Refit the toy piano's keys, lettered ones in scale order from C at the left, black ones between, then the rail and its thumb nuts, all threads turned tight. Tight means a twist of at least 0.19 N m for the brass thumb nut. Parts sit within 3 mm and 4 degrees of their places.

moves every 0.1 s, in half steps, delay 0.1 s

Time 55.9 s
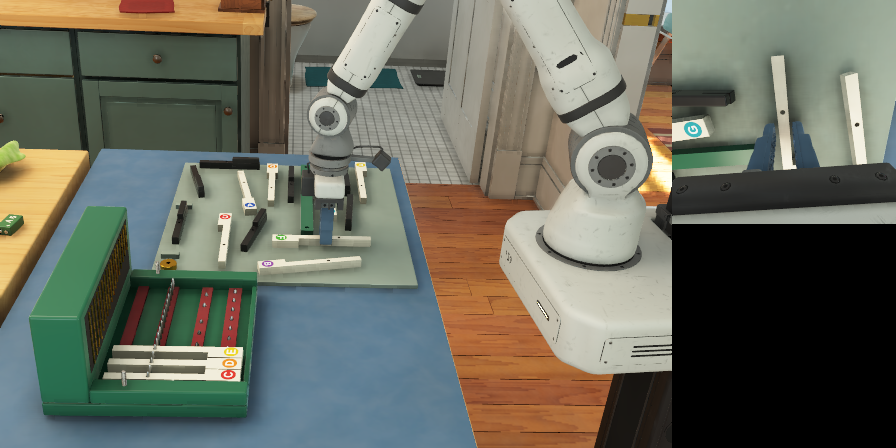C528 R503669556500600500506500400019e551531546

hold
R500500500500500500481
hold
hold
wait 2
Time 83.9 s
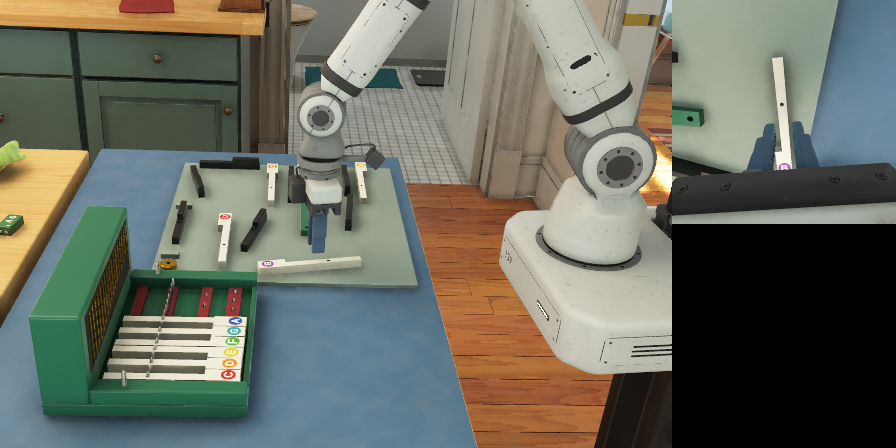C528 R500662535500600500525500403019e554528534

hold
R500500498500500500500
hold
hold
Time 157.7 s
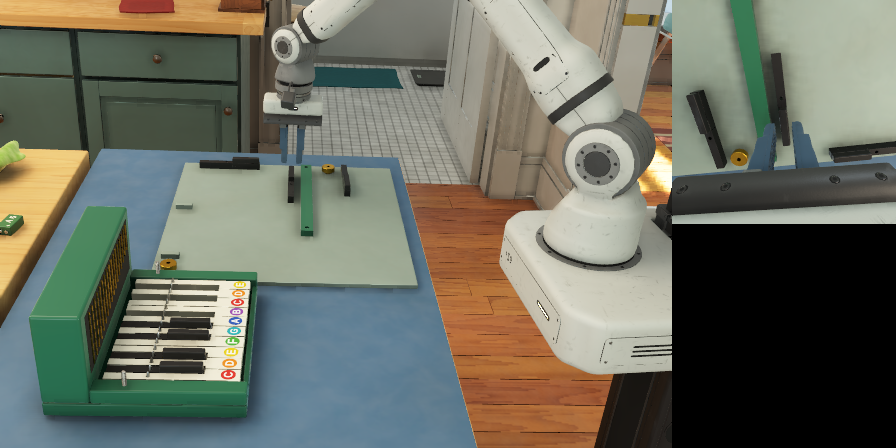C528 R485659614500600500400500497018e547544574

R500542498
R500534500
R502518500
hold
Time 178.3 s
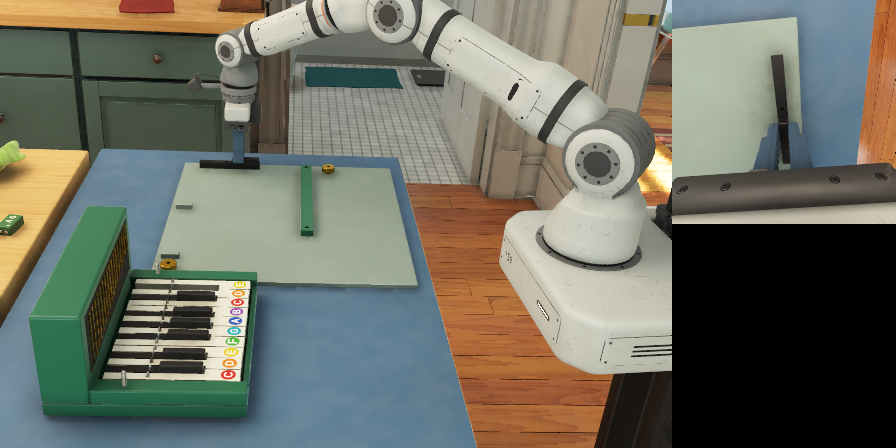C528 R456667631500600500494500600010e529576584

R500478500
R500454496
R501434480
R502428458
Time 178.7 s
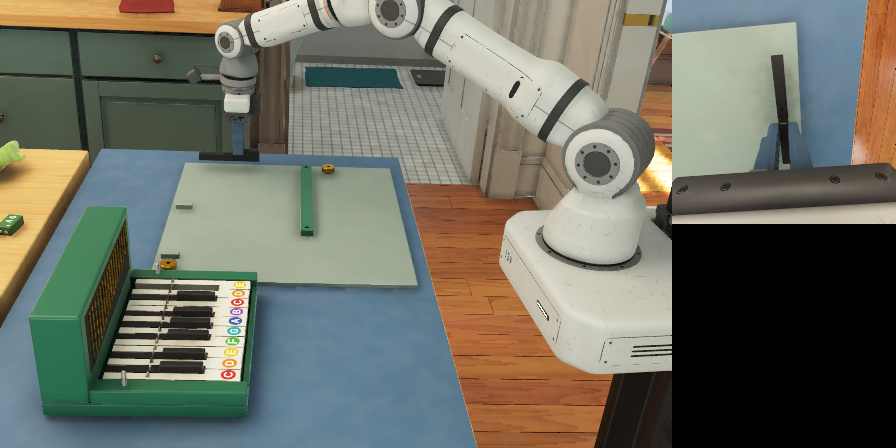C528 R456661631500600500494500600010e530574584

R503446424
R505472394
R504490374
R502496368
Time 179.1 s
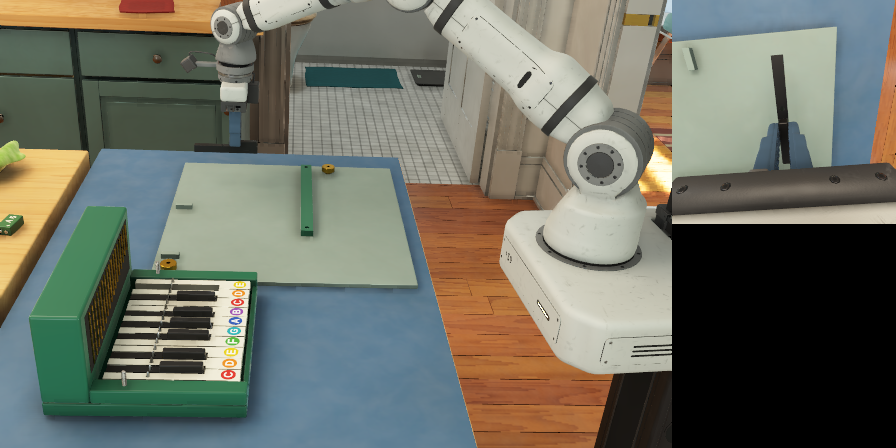C528 R457651613500600501494499600010e533560575

R504500366
R504500366
R504500364
R504498364500500500500
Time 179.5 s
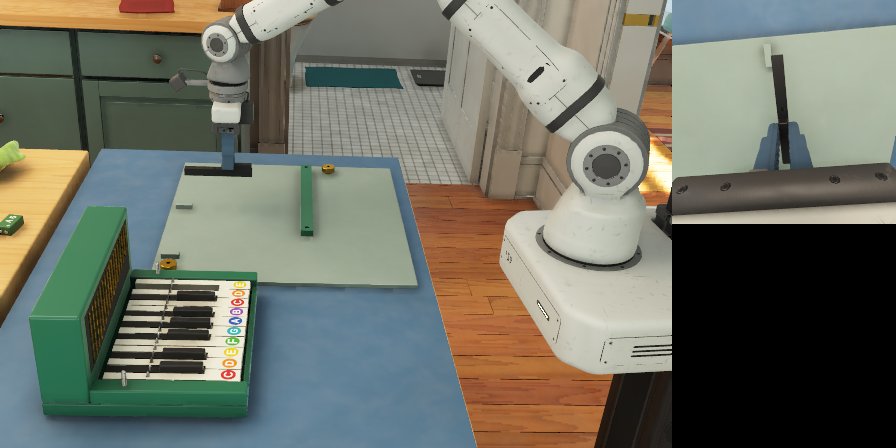C528 R457651585500600501494499600010e534550560

R506498364
R504498366
R504500366
R504500366
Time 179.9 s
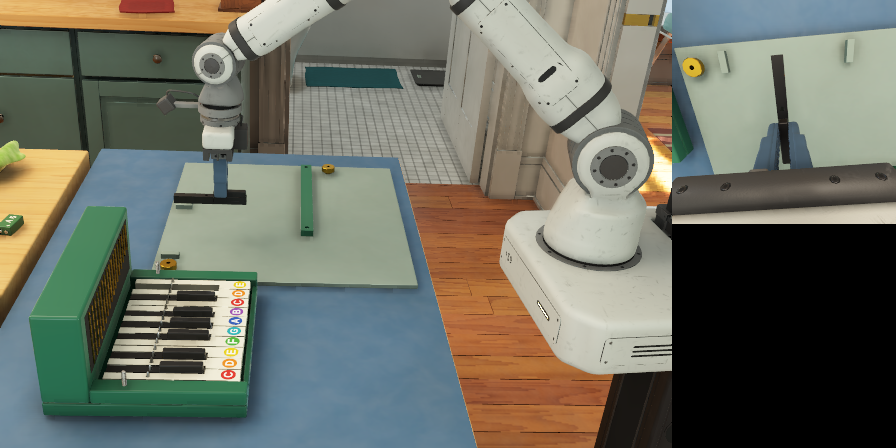C528 R458651556499600501494499600010e536544546

R506500364
R504498364
R504500366
R504500370
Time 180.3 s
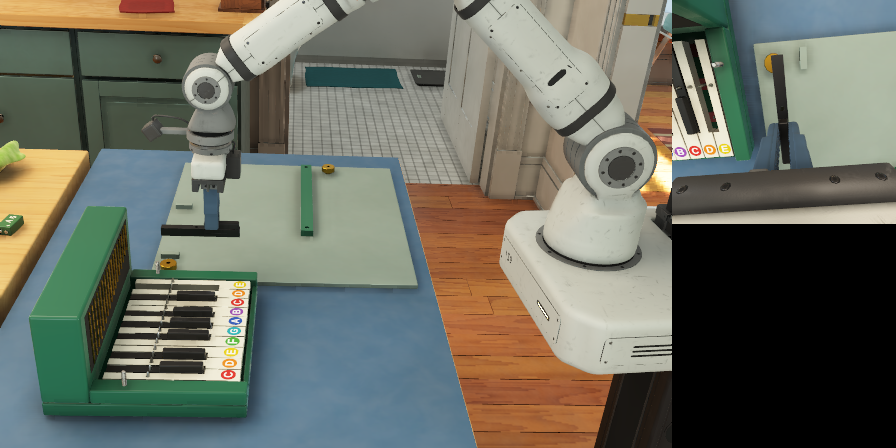C528 R458651527499600501494499600010e536543532

R499504388
R490508411500502500500
R478518447
R471522475
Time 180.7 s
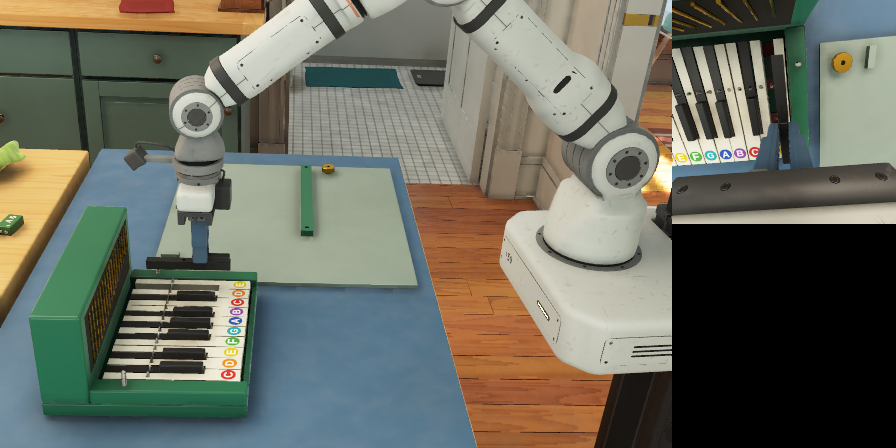C528 R457653506499600501495499600010e535545521

R478516493
hold
hold
R502498500
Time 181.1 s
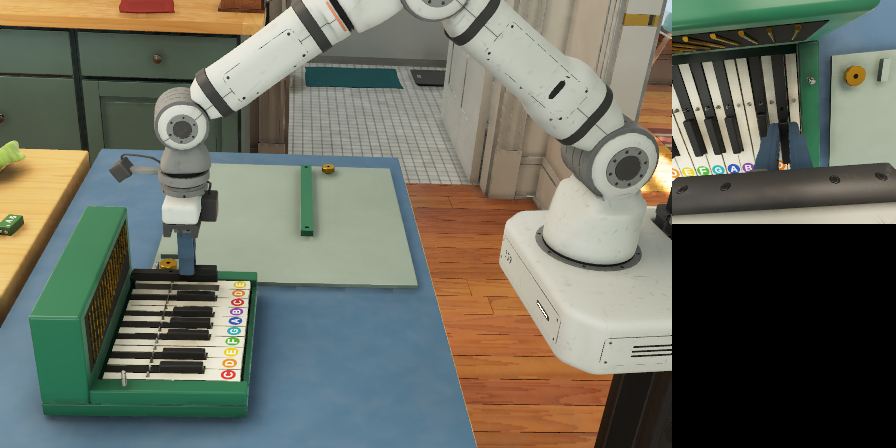C528 R453655504499600501495499600010e531550519

R500500500
R500504500
R500506500500500498500
R498508502
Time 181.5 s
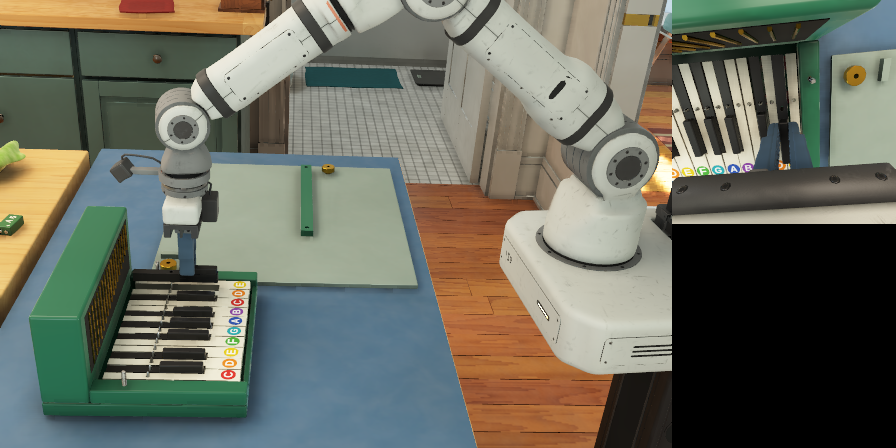C528 R453656504499600501495499600010e531550519

R498508502
R500508500
R502506500
R500508500
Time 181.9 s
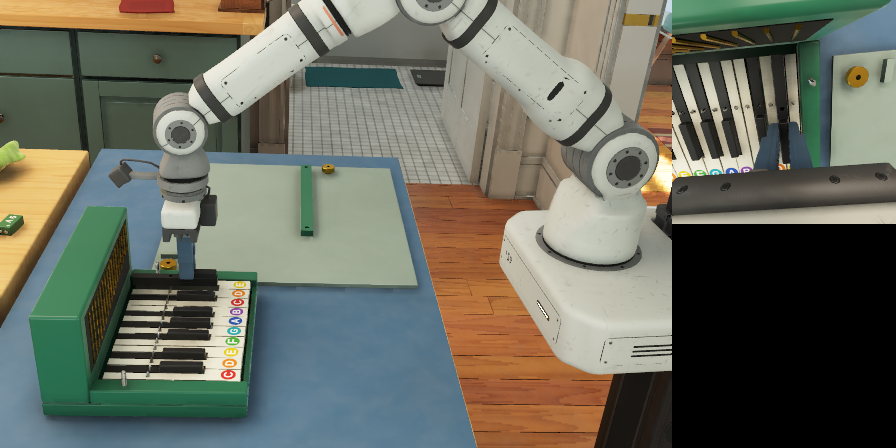C528 R453658504500600501495499600010e530551519

R500508500
R500510500
R500510500
R500510500
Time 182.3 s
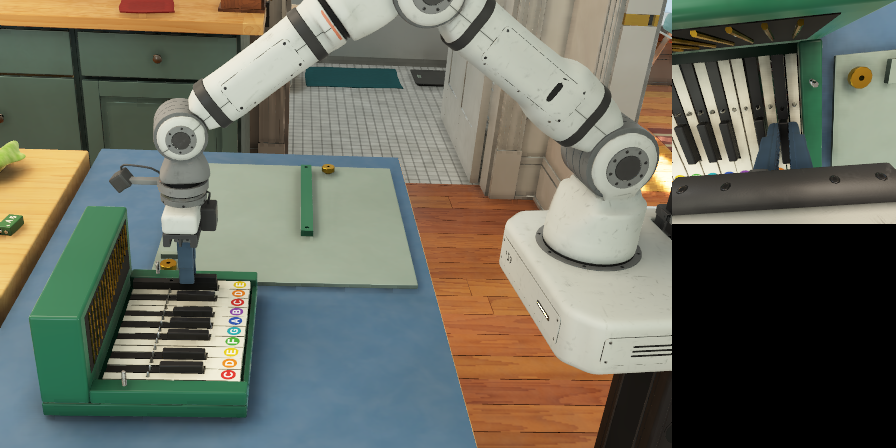C528 R453660504500600501495499600010e530552518

R500508500
R502508500
R502510500
hold
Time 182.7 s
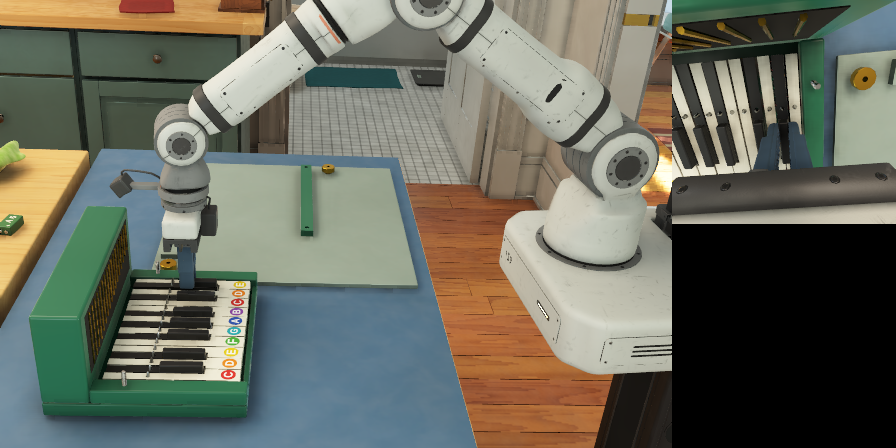C528 R453661504500600501495499600010e529553518

hold
hold
R500500500500500500512
hold
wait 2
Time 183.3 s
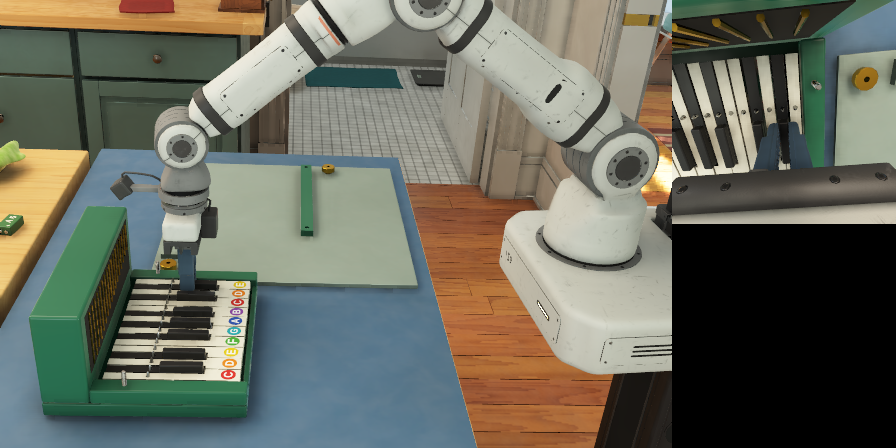C528 R453662504500600501495499600012e529553518

hold
hold
R500488502
R500468502
R505454512500496500500
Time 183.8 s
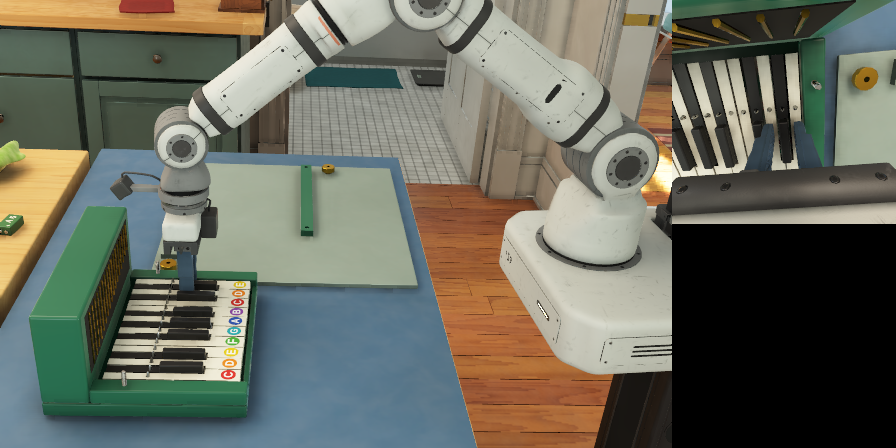C528 R453662504500600501495499600022e529553518

R513454531500492500500
R521466559502484500500
R530484587504474500500
R539496610504466502500
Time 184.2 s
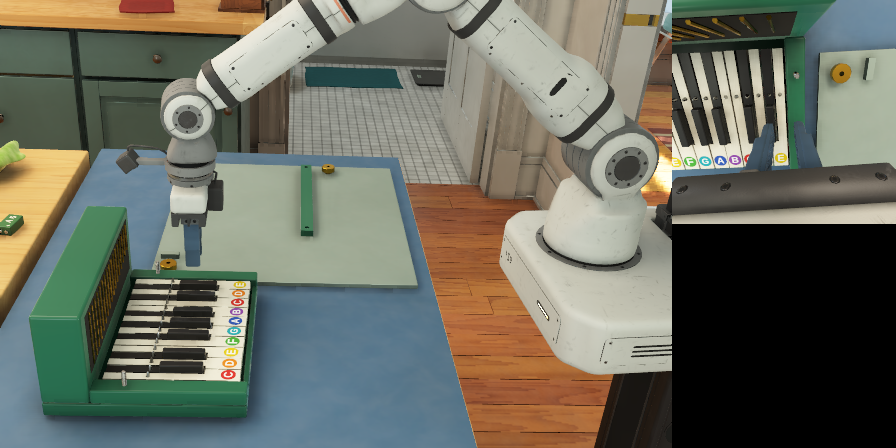C528 R455653510500600502489498599022e533547522

R543502620506460502500
R543500624508454502500
R543502624508450502500
R543502624508448504500
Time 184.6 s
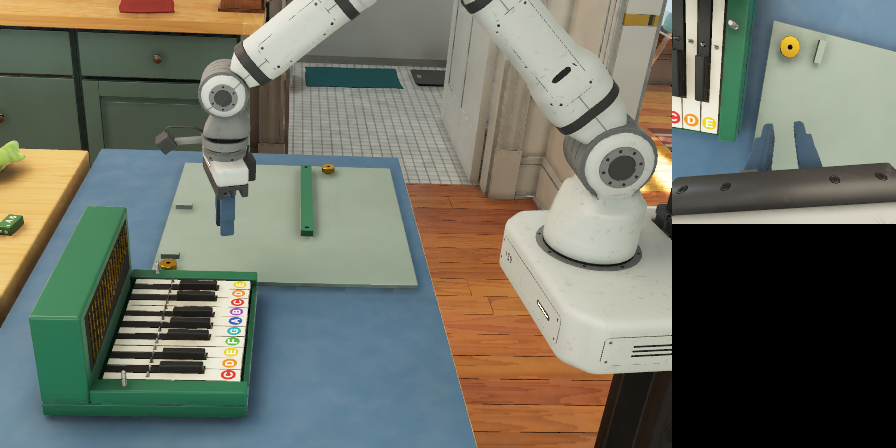C528 R464653535497600505461494592022e540539533

R543500622508448504500
R543500622506446504500
R541500622506444506500
R541502624506444506500
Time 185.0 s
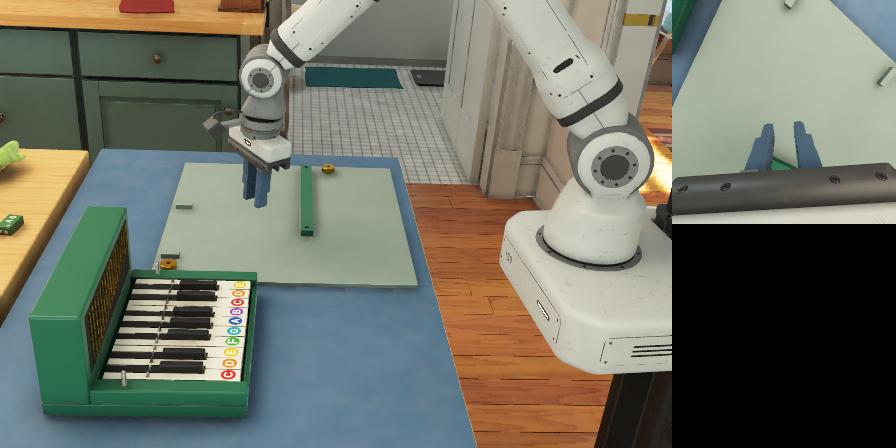C528 R473653560492599507430489570022e547534544

R543500622506446506500
R543502620506448506500
R541502620504450508500
R543502620504452508500
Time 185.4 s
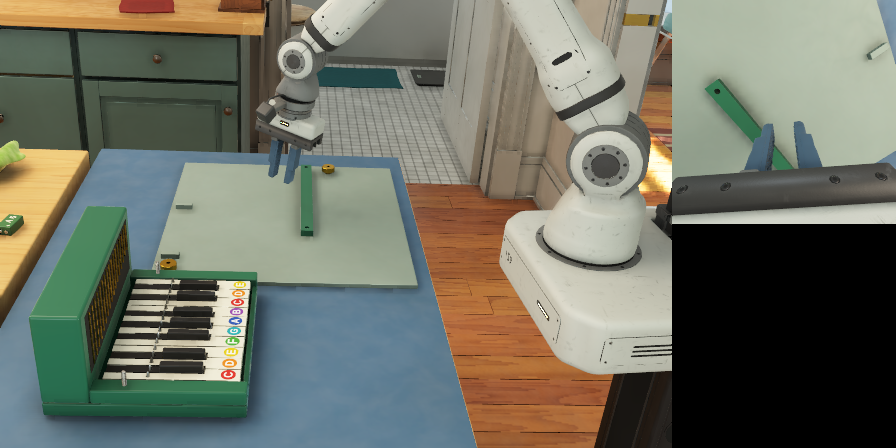C528 R483654586485599506409484537022e553532556

R543500620504454506500
R539504608502460506500
R532510591502470504500
R523522565502480502500
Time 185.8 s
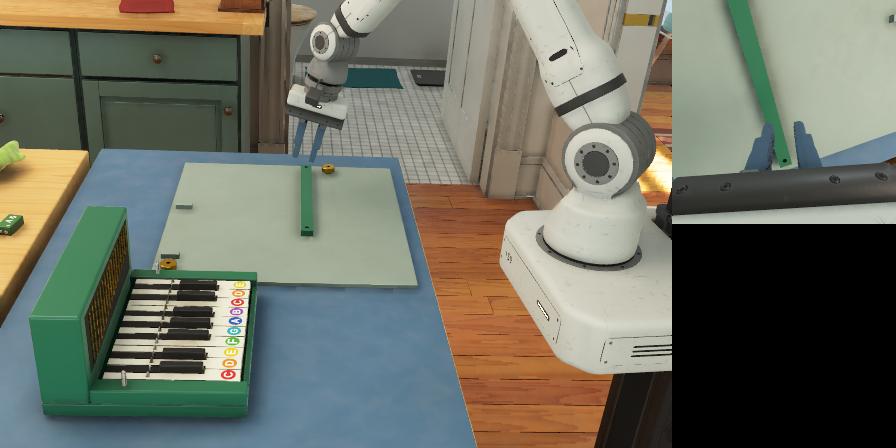C528 R492654610479598501402479506022e558534570

R512532535502488502500
R505530514500494502500
R502516504
hold
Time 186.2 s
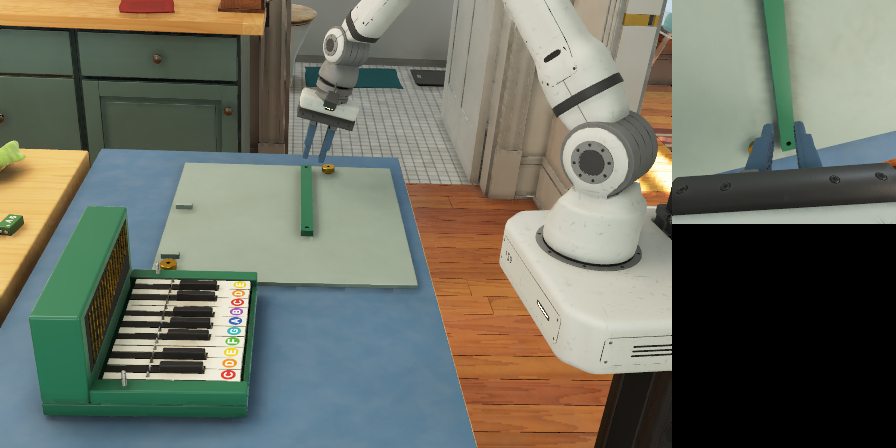C528 R495660619477597499403477496022e558537577

hold
hold
hold
R499500482500500500509
R498502462
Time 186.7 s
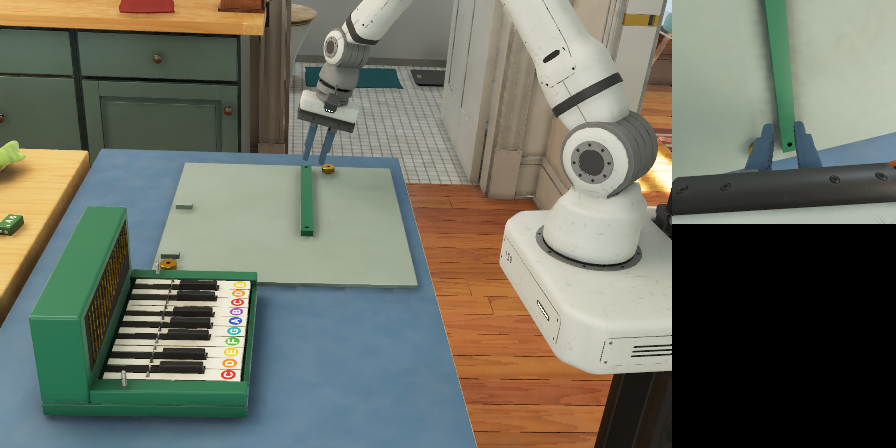C528 R495660619477597499403477496022e558538577

R497504440500498498500
R495506430
R493506428
R495510432
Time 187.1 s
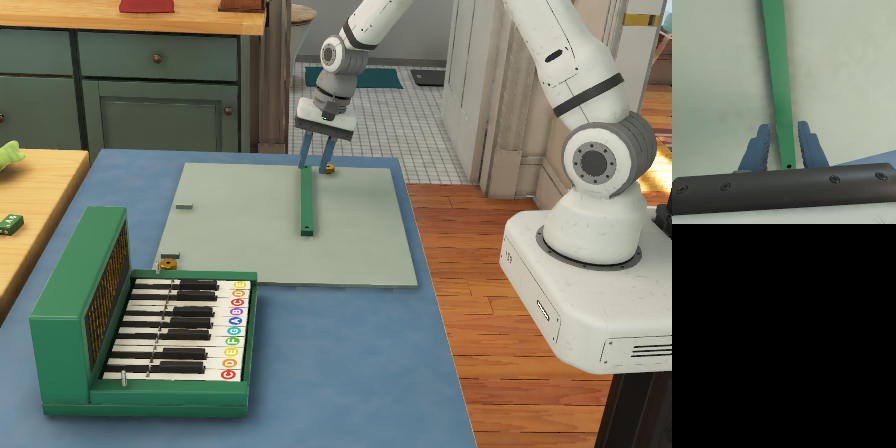C528 R494661608478598499403478495031e557535572

R498522450
R499534472
R499536488
R500530496
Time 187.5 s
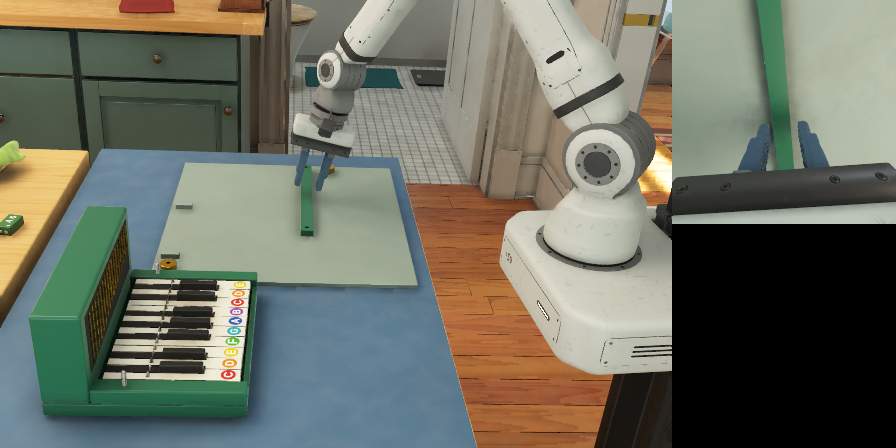C528 R493665598478597499403478495031e554535568

hold
R502504500
R500500500
hold
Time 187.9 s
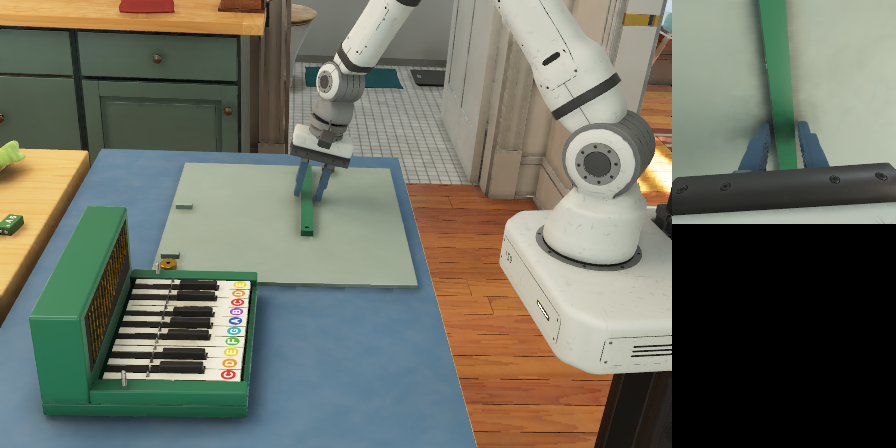C528 R494669597478597499403478495031e552537569

R500500500500500500469
hold
hold
hold
hold
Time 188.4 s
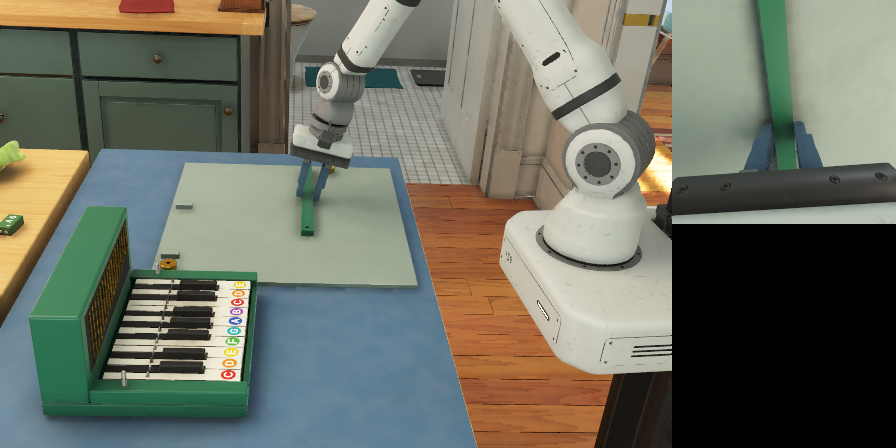C528 R493669597478597499403478495022e552537569

hold
R500496500
R500478500
R498454498
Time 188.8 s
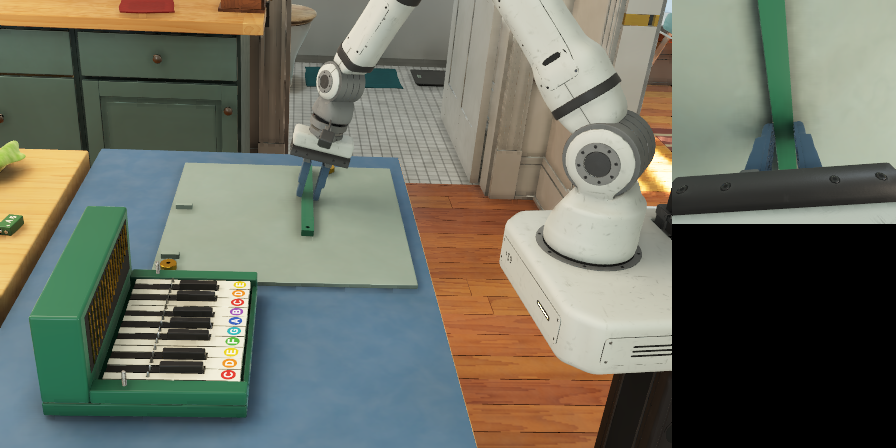C528 R494669597478598499403478495021e552537569

R492428492
R485414477
R470432449
R454460418
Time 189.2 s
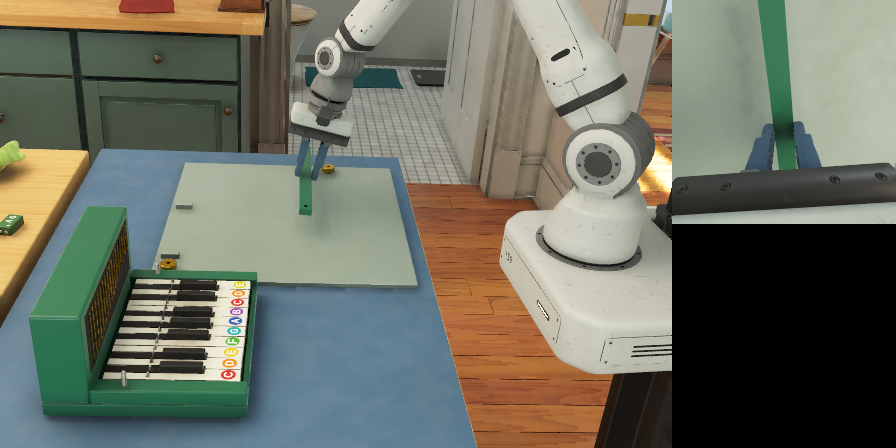C528 R492656595478597499403478495021e559531563

R440484397
R435494385
R439498379
R443498375
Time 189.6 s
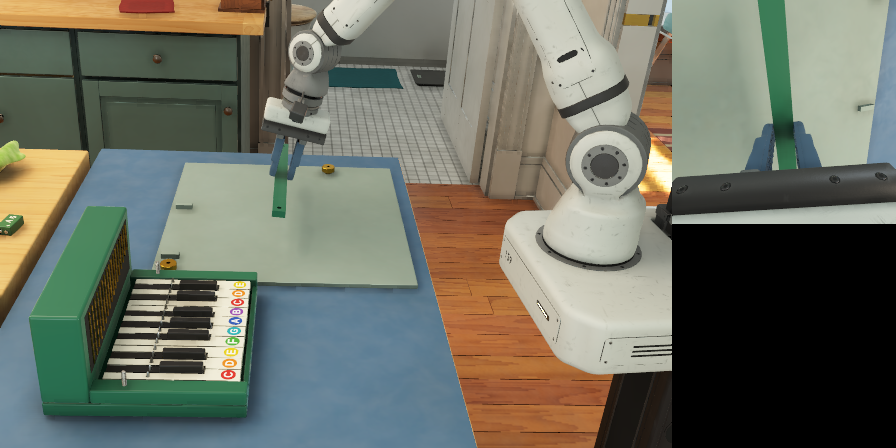C528 R480651575478598499403478495021e556529553

R450498372
R458500370
R468500368
R474500367
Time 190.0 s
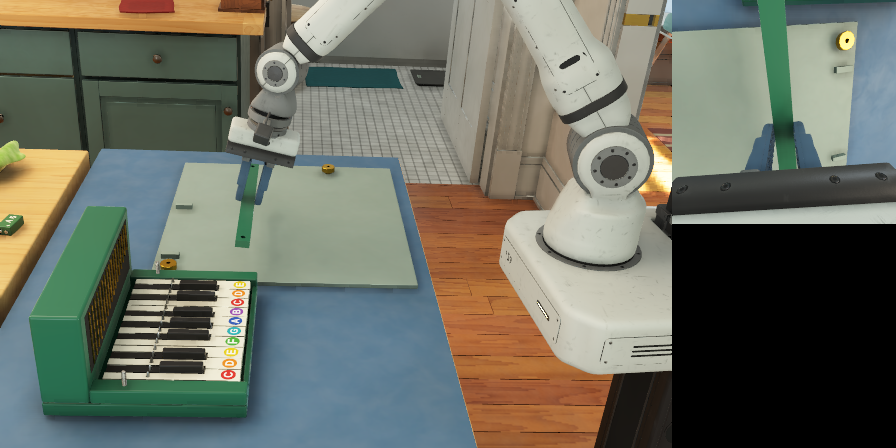C528 R469650549478597499403478495021e550531541

R480500365500500502500
R484500365
R486500365
R488500365
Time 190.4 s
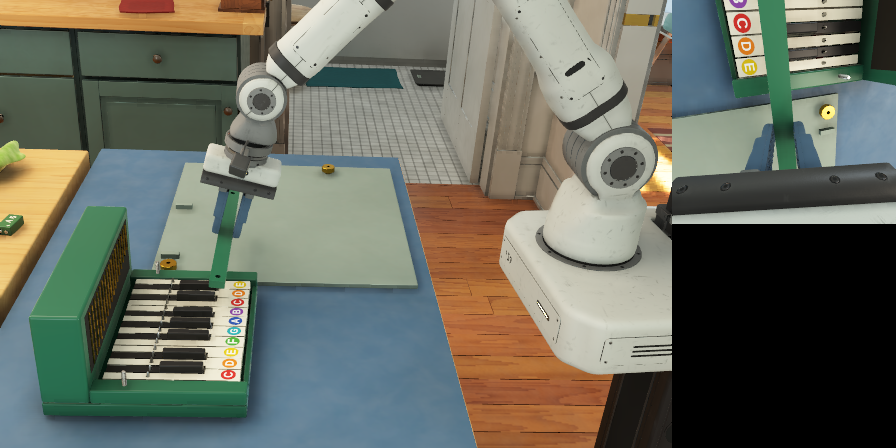C528 R464650520477597500403477495021e547533528

R486500365
R486500369
R479502387
R470504413
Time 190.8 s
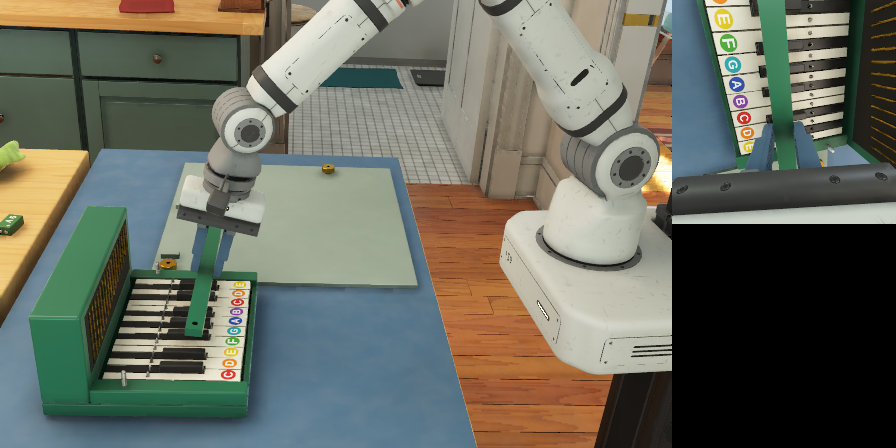C528 R460651492477597500403477495021e544538514

R444508447
R423510475
R426510491
R444508496
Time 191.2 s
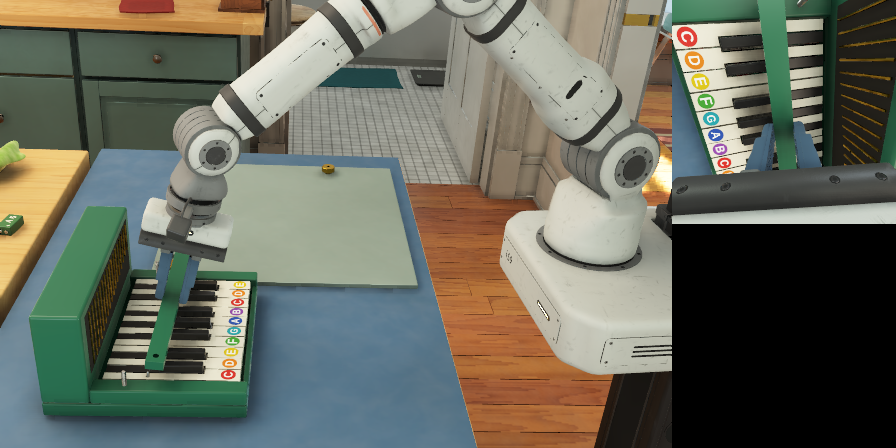C528 R449652479477597500403477495021e537547507

R472502499
hold
hold
R500498500
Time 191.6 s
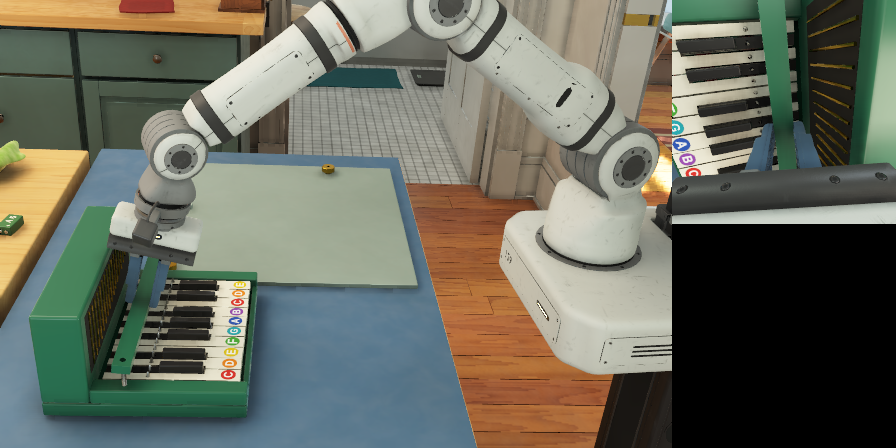C528 R442653479477597499403477495021e532553507

hold
hold
hold
hold
hold
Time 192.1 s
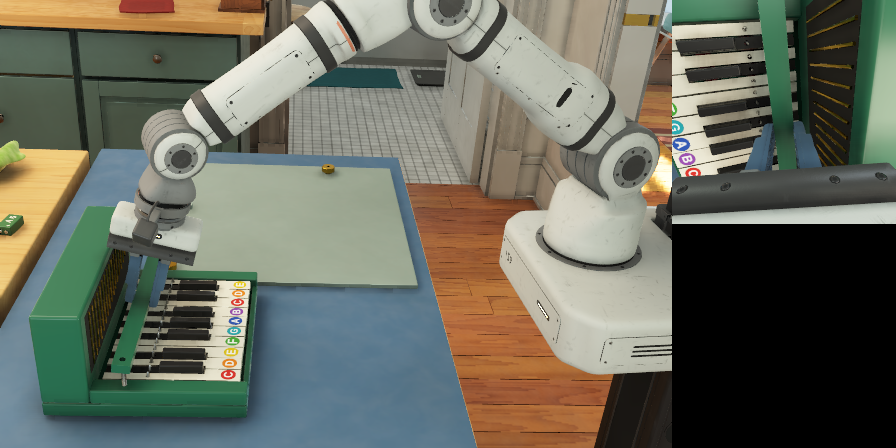C528 R442653479477597499403477495021e532553507

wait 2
R500502502
R500504502
R500506502
R500508500
R500508500
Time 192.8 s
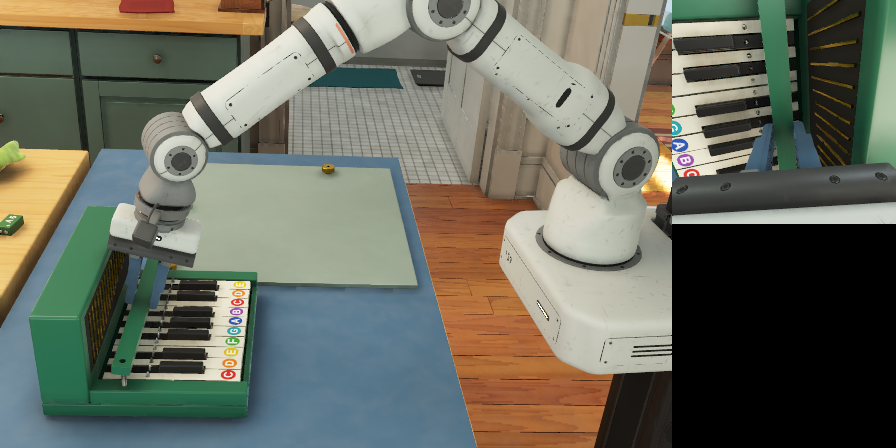C528 R441654479477597499403477495021e532553507

R500506500
R500506500
R500508500
R500508500
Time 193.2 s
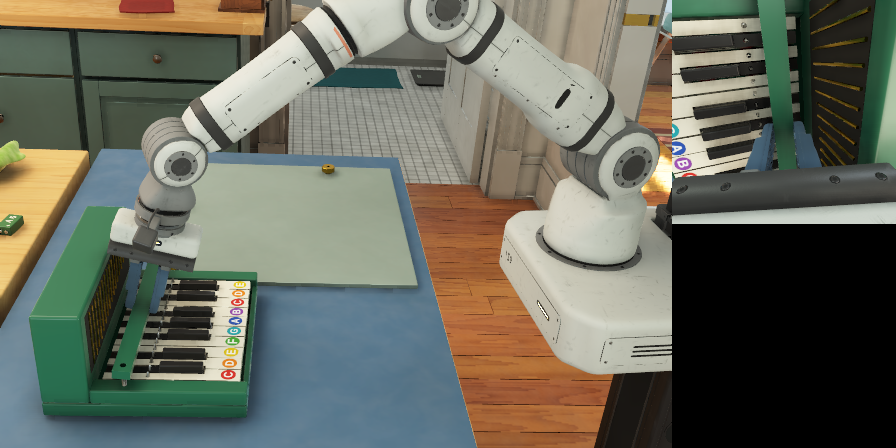C528 R441656479477597499403477495021e531554507

R500508500
R500508500
R500510500
R500510500
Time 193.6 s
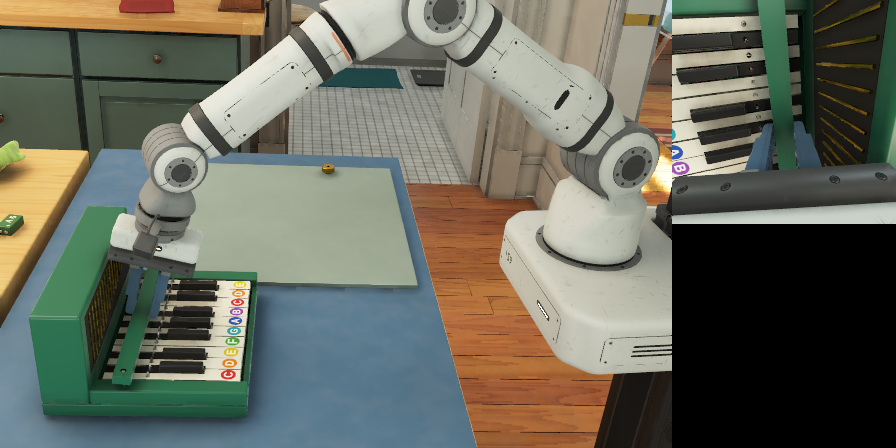C528 R441658479477597499403477495021e531555506

R500510500
R500506500
hold
hold
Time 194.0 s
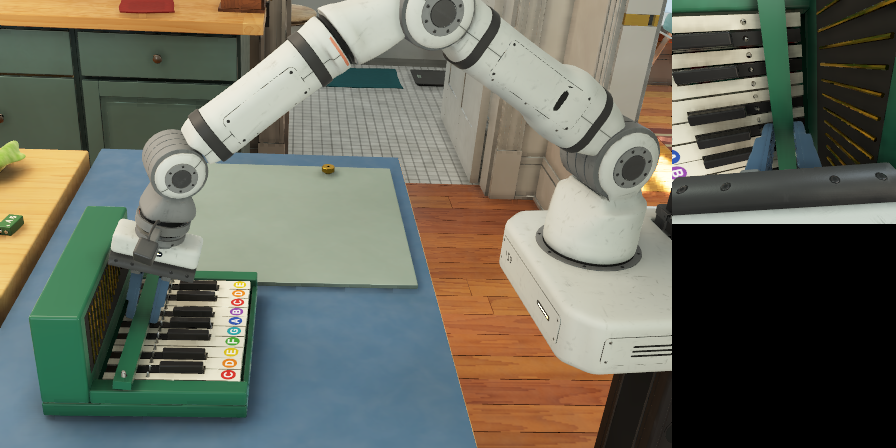C528 R441660479477597499403477495021e530556506

R500500502500500500510
R500500502500500500505
R500500500
hold
R502498500
R502482500
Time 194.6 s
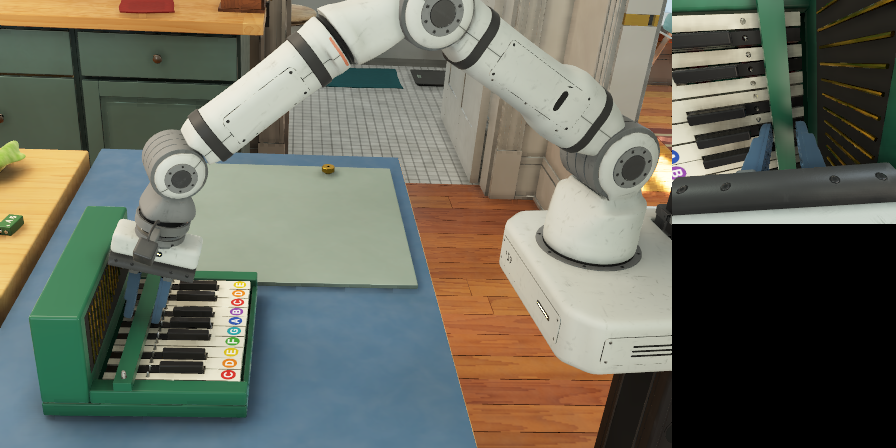C528 R441660479477597499403477495026e530556506

R500462504
R499452518500506498500
R500454540500516496500
R503472572498534492500
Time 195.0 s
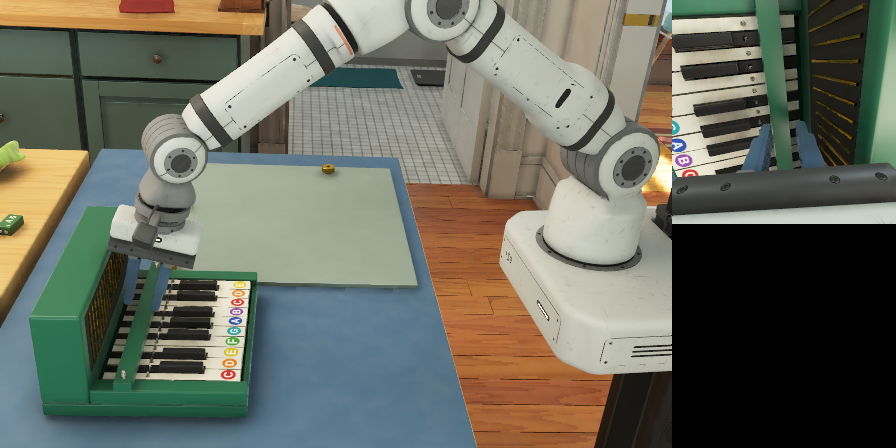C528 R441654481477597500403477496026e532553508

R506488600498552490500
R505498614497568486500
R505500618495576484500
R505500616493576486500
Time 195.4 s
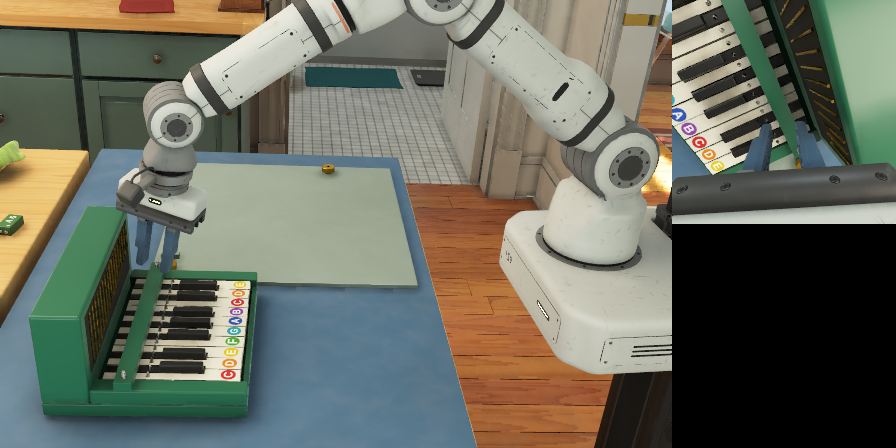C528 R442650500485599505406484531026e532550516

R505500610493572488500
R502502592494560490500
R495506570494546492500
R478520539494538496500
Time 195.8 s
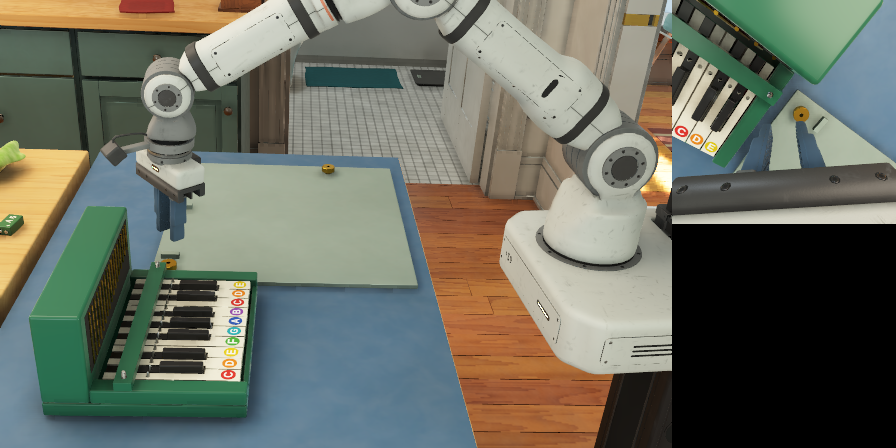C528 R444650522496600504433495574026e529552527

R465536514494532496500
R470546501496522496500
R486544497498514498500
R498526500
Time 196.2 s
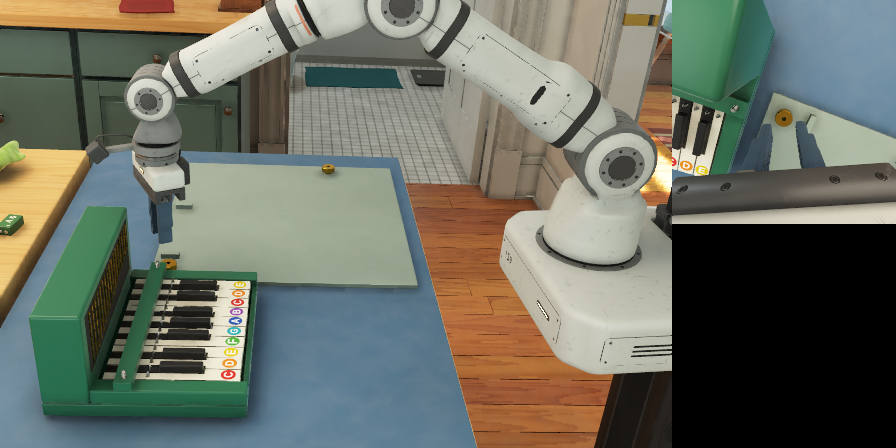C528 R439655527500600500451500587026e522560530

R502508500500502502500
R500500500
hold
R500498500500500500509
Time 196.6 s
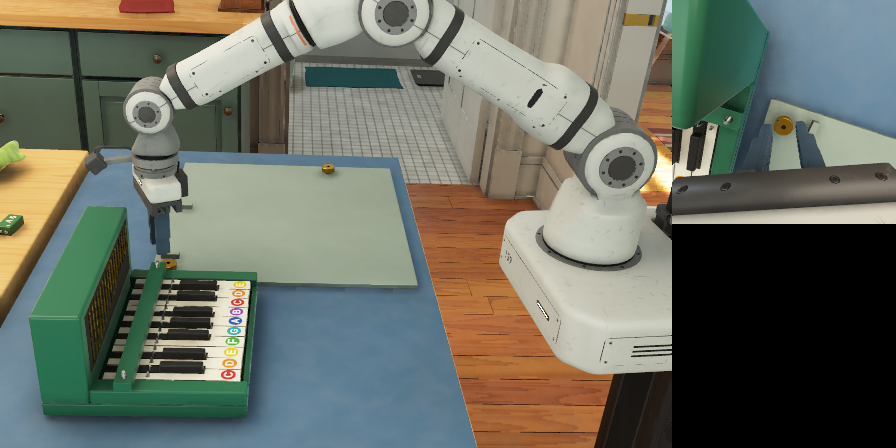C528 R438660527500600500455500589026e521562530

hold
hold
hold
R502502500
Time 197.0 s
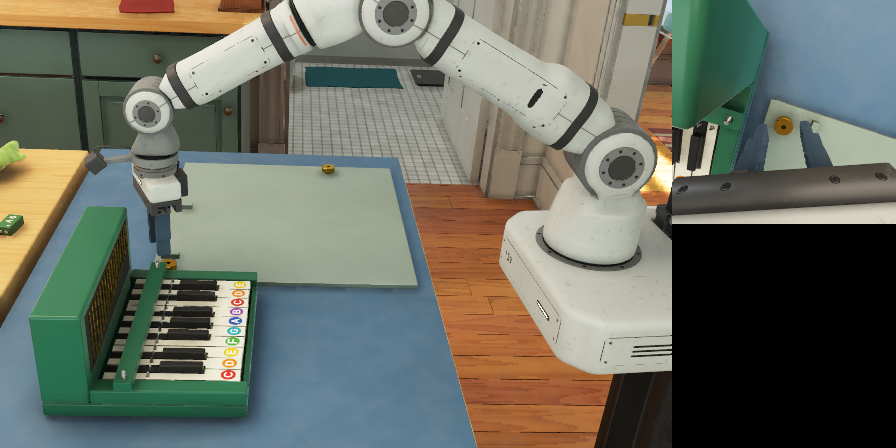C528 R438660527500600500455500589035e521562530

R510516502
R518534507
R516540507
R508536502
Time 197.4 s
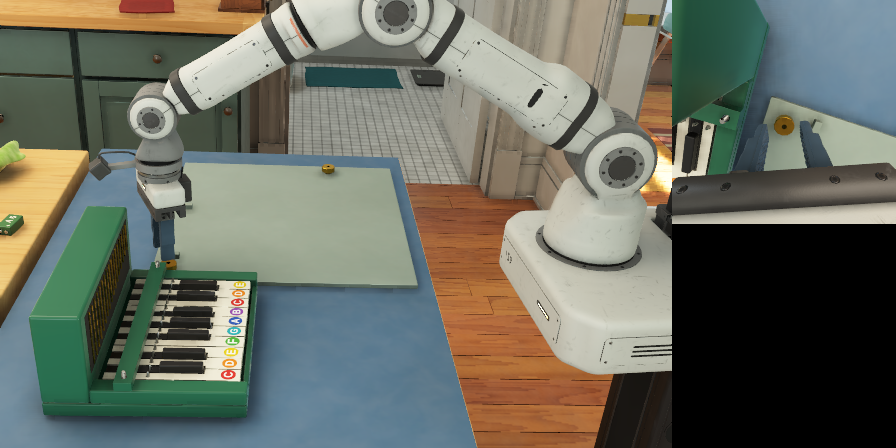C528 R440664528500600500455500589035e521562531

R502522500
hold
hold
R500500500
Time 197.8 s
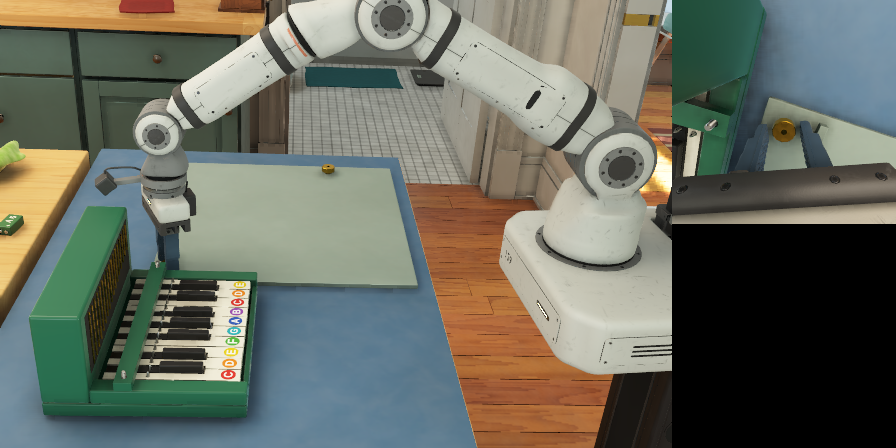C528 R440669528500600500455500589035e520564531

R500500500500500500465
R500500500
hold
hold
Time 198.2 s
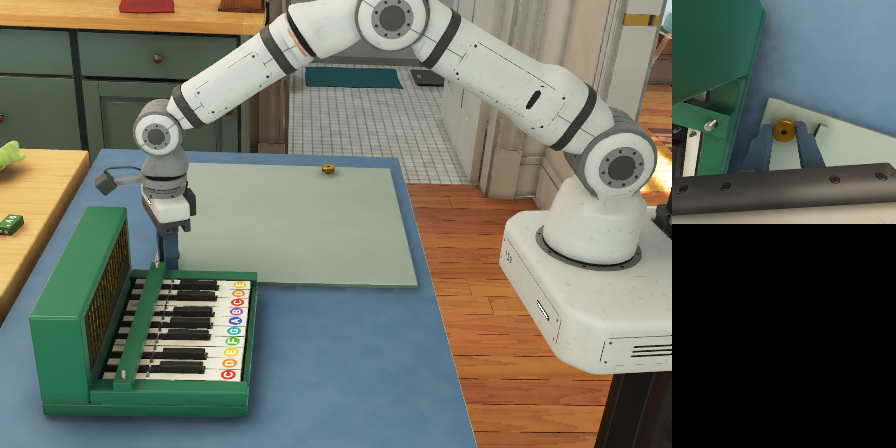C528 R440669528500600500455500589025e520564531

R500498500
R500480500
R500456500
R500426494500504500500
R503410482500510500500
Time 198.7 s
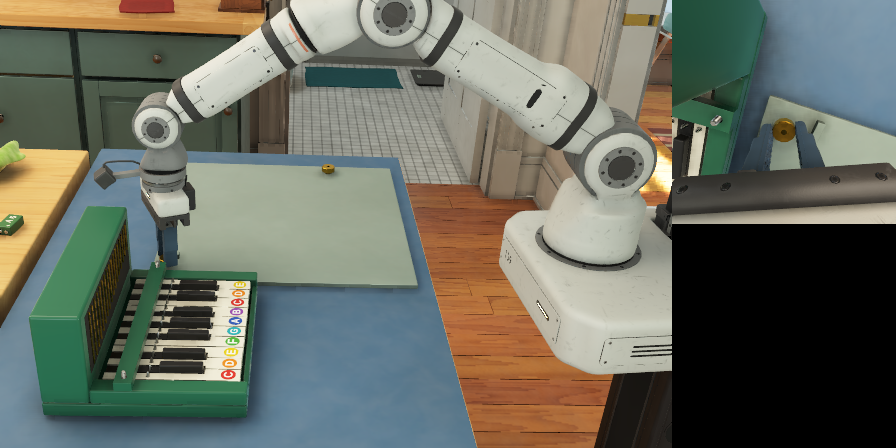C528 R440665528500600500455500589025e521562531

R504422454500514500500
R503448424500514500500
R503476392500516500500
R506492374500520500500
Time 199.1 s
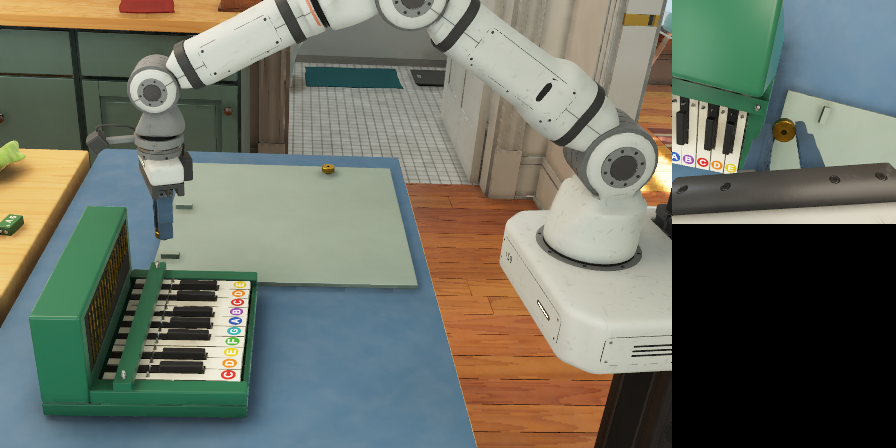C528 R441650522500600500462500592025e526555527

R508498368500522500500
R508500366500522500500
R506500366500522500500
R508500366500522500500
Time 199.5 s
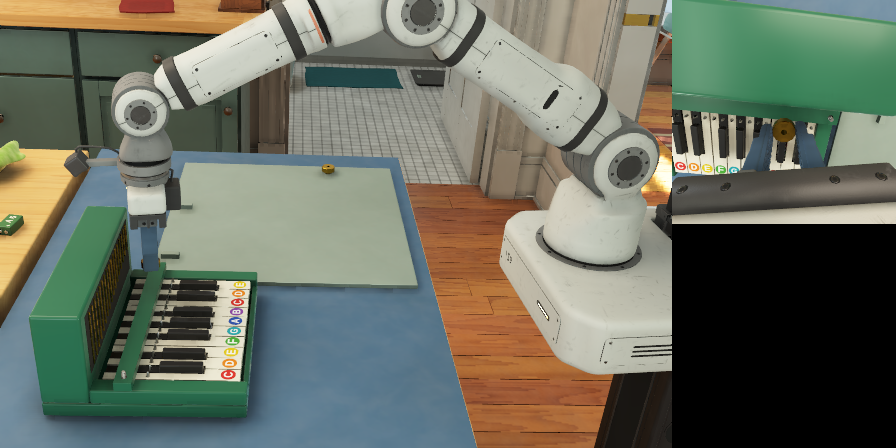C528 R441648492499600501478499597025e526558513

R508500366500520500500
R508500370498516500500
R505500380498510500500
R507500396500506500500
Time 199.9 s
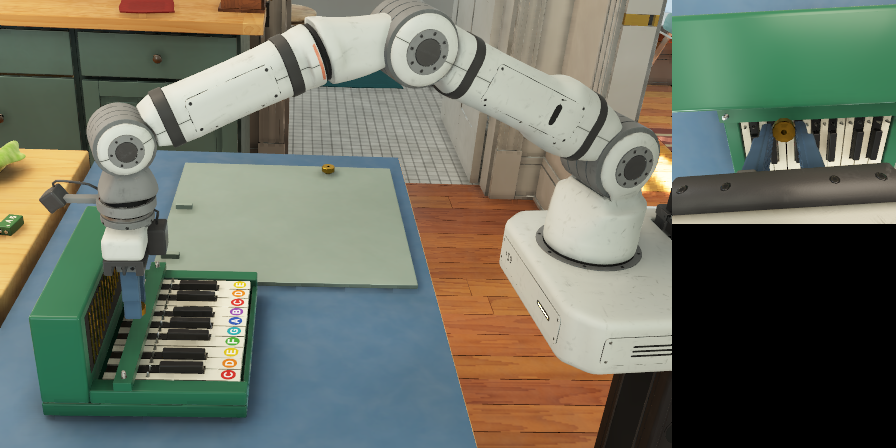C528 R442648464499600501492499600025e525568499

R505510426
R502518456
R501514482
hold
